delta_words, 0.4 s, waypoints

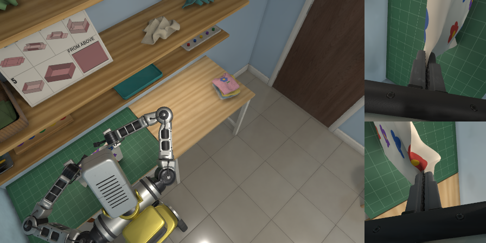R -447 1220 594, -30 87 39, -56 -50 66, 2. L -641 1259 427, -34 87 35, 56 49 -67, 3. Base. Camera 2303, -2 86 50, 100 3 0

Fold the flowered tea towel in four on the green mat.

R right 19 down 19 near 22 tipnear 3 tipright 2 close 2 L right 18 down 19 near 22 tipnear 2 tipright 3 close 3 B500500500
